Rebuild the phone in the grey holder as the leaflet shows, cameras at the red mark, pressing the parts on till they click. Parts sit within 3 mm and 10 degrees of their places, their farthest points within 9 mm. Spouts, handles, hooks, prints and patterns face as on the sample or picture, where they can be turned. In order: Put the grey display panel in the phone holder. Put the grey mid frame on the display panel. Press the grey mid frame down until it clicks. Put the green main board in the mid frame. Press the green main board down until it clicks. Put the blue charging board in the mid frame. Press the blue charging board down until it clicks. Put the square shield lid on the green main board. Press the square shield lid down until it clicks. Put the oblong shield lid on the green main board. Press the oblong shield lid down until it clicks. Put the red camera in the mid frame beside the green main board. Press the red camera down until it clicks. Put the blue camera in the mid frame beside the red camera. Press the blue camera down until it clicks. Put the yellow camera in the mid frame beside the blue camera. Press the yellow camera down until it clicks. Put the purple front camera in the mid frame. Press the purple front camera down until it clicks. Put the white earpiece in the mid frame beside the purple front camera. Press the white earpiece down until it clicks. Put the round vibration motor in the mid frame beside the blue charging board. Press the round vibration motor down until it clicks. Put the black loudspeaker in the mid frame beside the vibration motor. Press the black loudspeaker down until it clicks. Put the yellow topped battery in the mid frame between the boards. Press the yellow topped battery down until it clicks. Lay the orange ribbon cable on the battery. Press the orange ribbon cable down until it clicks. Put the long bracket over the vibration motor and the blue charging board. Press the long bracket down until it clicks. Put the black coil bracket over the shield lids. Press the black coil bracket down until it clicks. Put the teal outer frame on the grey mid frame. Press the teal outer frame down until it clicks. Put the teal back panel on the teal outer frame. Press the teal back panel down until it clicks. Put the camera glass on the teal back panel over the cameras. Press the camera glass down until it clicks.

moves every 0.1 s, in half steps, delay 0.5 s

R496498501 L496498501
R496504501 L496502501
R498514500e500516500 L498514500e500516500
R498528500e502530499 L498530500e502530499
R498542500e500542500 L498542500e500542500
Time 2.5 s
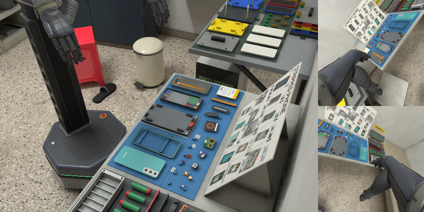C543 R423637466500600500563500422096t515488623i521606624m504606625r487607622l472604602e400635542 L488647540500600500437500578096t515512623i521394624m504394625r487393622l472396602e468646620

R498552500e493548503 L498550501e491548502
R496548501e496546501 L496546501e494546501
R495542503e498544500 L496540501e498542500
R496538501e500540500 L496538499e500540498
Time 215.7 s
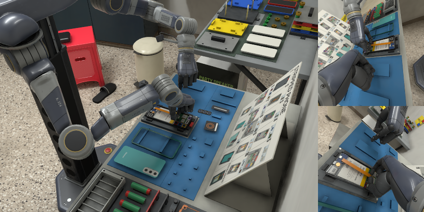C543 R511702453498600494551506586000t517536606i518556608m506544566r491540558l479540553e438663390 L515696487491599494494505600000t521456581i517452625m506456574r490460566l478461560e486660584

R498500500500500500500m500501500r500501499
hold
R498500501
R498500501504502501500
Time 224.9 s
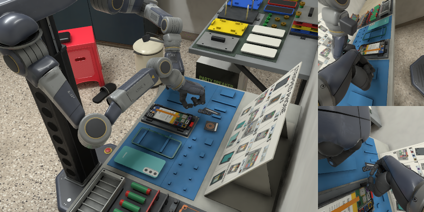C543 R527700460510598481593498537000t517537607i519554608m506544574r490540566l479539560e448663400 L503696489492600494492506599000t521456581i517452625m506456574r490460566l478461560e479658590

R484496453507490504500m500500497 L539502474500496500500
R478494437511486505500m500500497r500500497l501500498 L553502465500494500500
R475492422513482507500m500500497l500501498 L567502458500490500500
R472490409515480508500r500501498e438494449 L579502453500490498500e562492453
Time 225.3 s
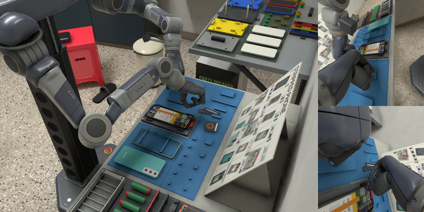C543 R526699460510598481593498538000t517540607i519552608m506544574r490540566l479539560e448663400 L504696489492599494492506599000t521456581i517452625m506456574r490460566l478461560e480658590

R469490402517480508500e437490452 L586502450500490498500e564486447
R469492402517480508500r500501499e443492462 L588502451500488500500e559488442
R470492407515480508500 L586502450500488500500e553488440
R472492416513480507500 L584504450500488498500e549488438
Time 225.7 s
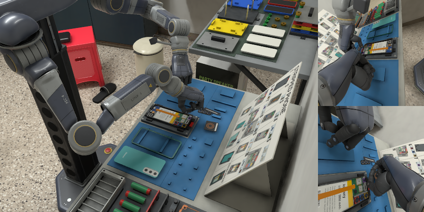C543 R524699451509599487590498544000t518540606i520551608m506544571r490540563l479539557e440665393 L512697484492599493488506599000t521456581i517452625m506456574r490460566l478461560e487658584

R476492429511482507500t500501499 L581506453499490498500e543488438
R482494446509486504500 L566514462499490498500
R487496466505492503500 L538532476500490498500
R490496479503496503500 L515540489500492498500
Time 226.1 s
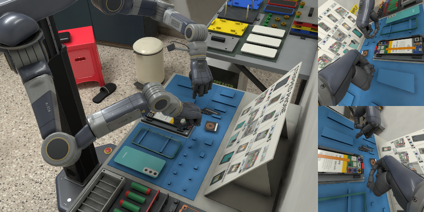C543 R517697431504600500582497557000t518540606i520551608m507544569r490541561l479540555e427663383 L531697474492599493480505598000t521456581i517452625m506456574r490460566l478461560e500656573

L502532499
L495518503498498500500
L488510506500498500500
L484510507
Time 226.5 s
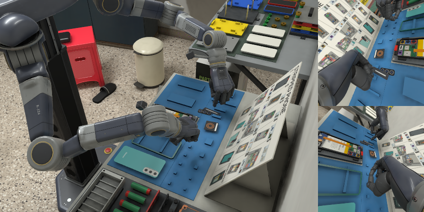C543 R513696416500600509575495566000t517539606i520551607m507544569r490541561l479540555e421662379 L548699463493599493473505596000t521456581i517452625m506456574r490460566l478461560e509654560

L478510507
L474510506i500502499
L472510506
L472510506
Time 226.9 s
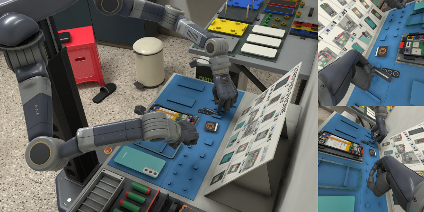C543 R511695413498599510574494568000t517539606i520551607m507544569r490541561l479540555e420662379 L550705462494599492469506595000t521456581i518452625m506456574r490460566l478461560e508657558

L476506507i500501500
L476506507i500500501e494500509
L480506506e496498507
L486498505i499496501
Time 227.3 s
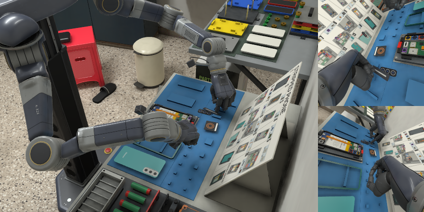C543 R512696413498599510574495568000t517539606i520551607m507544569r490541561l479540555e421662379 L548705463494599492468506595000t521456581i517451625m506456574r490460566l478461560e507657560

L493486503i499497501
L504472509500506500500
L512464527500514500500
L517466549500522500500
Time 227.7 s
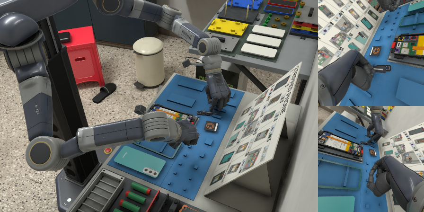C543 R512695413498599510574495568000t517539606i520551607m507544569r490541561l479540555e420662379 L544706464494599492468505595000t521456580i518456623m506456574r490460566l478461560e505658562

L516472563500530500500
L515480561500528500500
L510486545500520500500e502488511
L504492526500512500500e503490505
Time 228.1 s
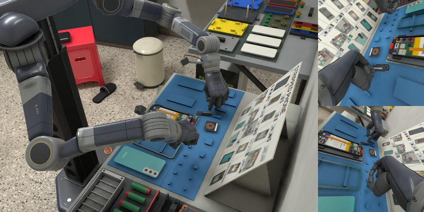C543 R512696413498599510574495567000t517539606i520551607m507544569r490541561l479540555e420662379 L543703465493600493470505595000t521456580i517453624m506456574r490460566l478461560e506657564

L500496510500506500500e502496499
hold
hold
hold
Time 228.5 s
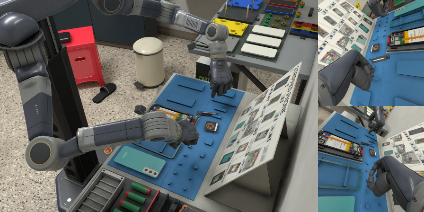C543 R512695413498599510574495568000t517539606i520551607m507544569r490541561l479540555e420662379 L547697477492600494489505599000t521456581i517453624m506456574r490460566l478461560e505654568

hold
R498500500
R498502500
hold
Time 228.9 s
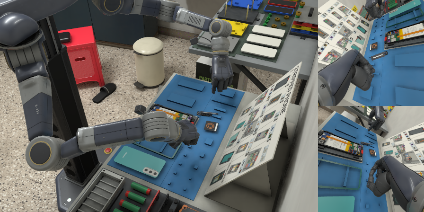C543 R512695413498599510574495568000t517539606i520551607m507544569r490541561l479540555e420662379 L548696480492599494495505600000t521456581i517453624m506456574r490460566l478461560e505653569

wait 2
L496500491500496500500
L491500475500494500500
L485502458500490500500
L481502440500484500500
L477504425500478500500e520496468
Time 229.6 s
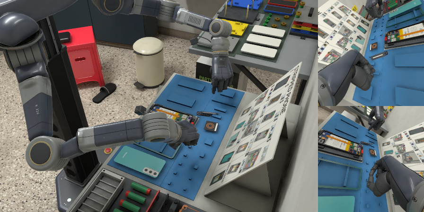C543 R512696413498599510574495567000t517539606i520551607m507544569r490541561l479540555e420662379 L548697480492599494494505600000t521456581i517453624m506456574r490460566l478461560e505653569

L474510420500476500500e523494462
L480524438500478498500
R498498501 L486536462500484498500
L491534484498490500500
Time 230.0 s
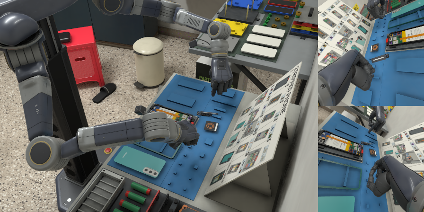C543 R512696413498599510574495568000t517539606i520551607m507544569r490541561l479540555e420662379 L547697475492599494490505599000t521456581i517453624m506456574r490460566l478461560e506654567

L497524497498494500500
L499514506
L500504510
L502498511
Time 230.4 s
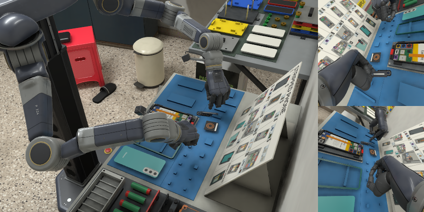C543 R512696413498599510574495568000t517539606i520551607m507544569r490541561l479540555e420662379 L542700460493600493474505596000t521456581i517453624m506456574r490460566l478461560e509654560

L501498513
L501498513
L498498510
L497490503
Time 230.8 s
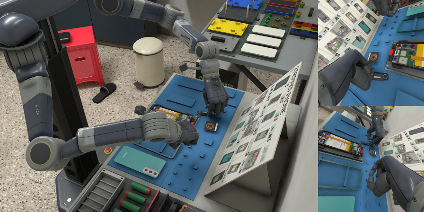C543 R512696413498599510574495568000t517539606i520551607m507544569r490541561l479540555e420662379 L541706458493599492469505595000t521456581i517453624m506456574r490460566l478461560e508657559

L500480502
L502470509500506500500
L505466524500512500500e506480512
L510470545500518500500e499482522
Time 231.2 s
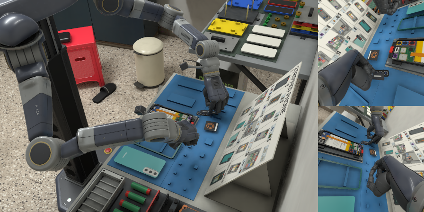C543 R512696413498599510574495568000t517539606i520551607m507544569r490541561l479540555e420662379 L542706460494600492469505595000t521456581i517453624m506456574r490460566l478461560e507657560

L515478561500524500500e492490525
L516484561500524500500e491494521
L514486553500522500500e495494513
L508490537500516500500e499496506
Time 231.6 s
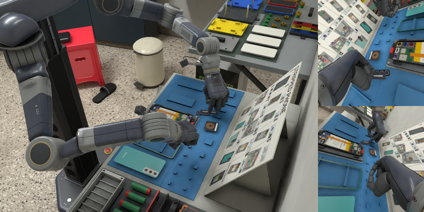C543 R512696413498599510574495567000t517539606i520551607m507544569r490541561l479540555e420662379 L542702461493600493470505595000t521456581i517453624m506456574r490460566l478461560e507656561

L505494524500510500500e501496502
L501496513
hold
hold
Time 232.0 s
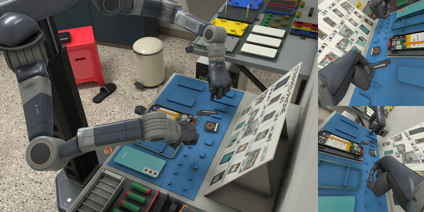C543 R512696413498599510574495568000t517539606i520551607m507544569r490541561l479540555e420662379 L545697472493600493486505599000t521456581i517453624m506456574r490460566l478461560e506653567

hold
R502500511500496500500t500501500i500500499 L488500499500502500500
R509500523498492500500t500495501i499506500m500500502r500500502l500500501 L477500501500504500500
R518502537498488500500t500490501i498513501m500500505l500500502 L464502504500506500500
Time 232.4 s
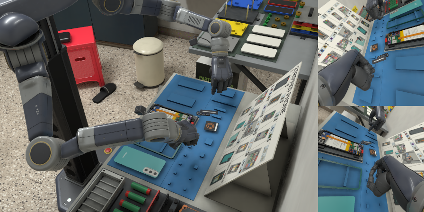C543 R512696413498599510574495567000t517539606i520551607m507544569r490541561l479540555e420662379 L547696478492600494494506600000t521456581i517453624m506456574r490460566l478461560e505652568

R527504551496484499500t500489502i498514501m500500505 L450502505500506500500
R535504568497480497500r500500502l500500502 L433502505500508500500
R543506580497474497500t500497500r500500502e573480529 L421502506500512500500e478508524
R547508587494472499500t500499499r500500502e582474538 L414502507502514500500e478506526
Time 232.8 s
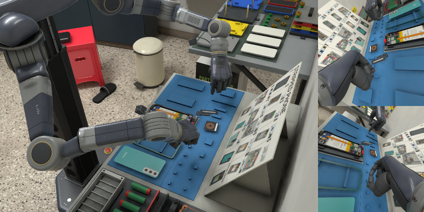C543 R512696415498599510572495569000t517539606i520551607m507544569r490541561l479540555e421662379 L546696478492600494495506600000t521456581i517453624m506456574r490460566l478461560e505652569

R548506591494472499500l501500501e583474548 L416502507501512502500e477508521
R548506591497472497500r500499501e583476558 L429502506500510502500e477510517
R547506589497470497500r500499501l501499501e579474568 L441500505500508500500
R545506589495470497500e576470577 L456500502500506500500
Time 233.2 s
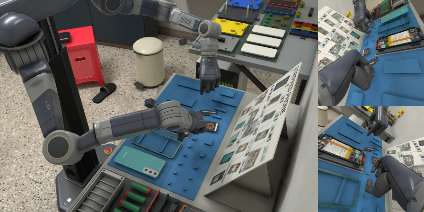C543 R519697427498600507562496578011t517528608i518566608m507544574r490541564l478540558e431660383 L534696479492600495501505600000t521456581i517453624m506456574r490460566l478461560e501655572

R544508584495472497500 L473500502500504500500
R534518565497474497500 L485500501
R522528546497474497500
R509528523497480497500
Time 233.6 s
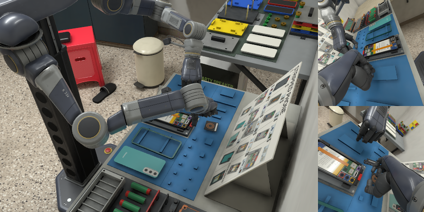C543 R530699446497600503543499590012t517528606i518566608m507544574r490541565l479540559e449655393 L517697481491600496509505599000t521456581i517453624m506456574r490460566l478461560e496657578

R501522506499486498500
R497512497
hold
hold
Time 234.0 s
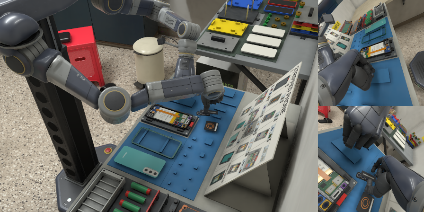C543 R539702462498600499523502597012t517528606i518566608m507544574r490540566l479539559e464649411 L513697481491600496512505599000t521456581i517453624m506456574r490460566l478461560e494657579

L498498500
hold
hold
hold
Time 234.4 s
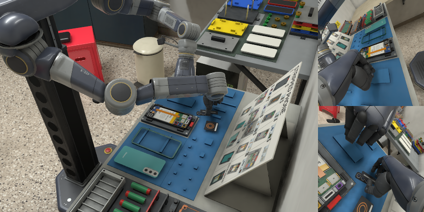C543 R540707464499600498514502599012t517528606i518566608m507544574r490540566l479539559e467648419 L513697481491600496512505599000t521456581i517453624m506456574r490460566l478461560e494657579

R497498497
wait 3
R496502499
R496506499498500500500
R496510499
R496512499
R496512499
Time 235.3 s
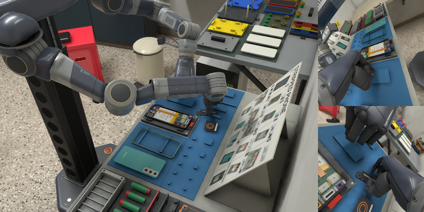C543 R540707464499600498515502599012t517528606i518566608m507544574r490540566l479539559e467648418 L513697481491600496512505599000t521456581i517453624m506456574r490460566l478461560e494657579

R496508499
R496504499
hold
hold
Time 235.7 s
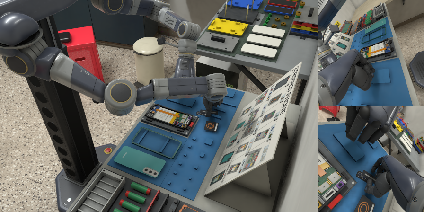C543 R540708464500600497515503599012t517528606i518566608m507544574r490540566l479539559e467648419 L513697481491600496512505599000t521456581i517453624m506456574r490460566l478461560e494657579

Rt500505500i500495500
hold
Ri500495500
Ri501495500
Rt500498499i500498499
Rt500501498i501496497m500500498r500500498l500500498
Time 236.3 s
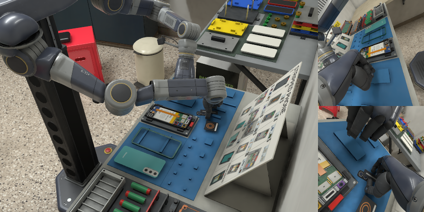C543 R540710464500600497515503599012t517528606i518566608m507544574r490540566l479539559e467649420 L513697481491600496512505599000t521456581i517453624m506456574r490460566l478461560e494657579

Rm500500497r500500497
Rt501504499i501496499m500500497l501500497
Rm500500497r500500497
Rm500500497r500500497l501500498
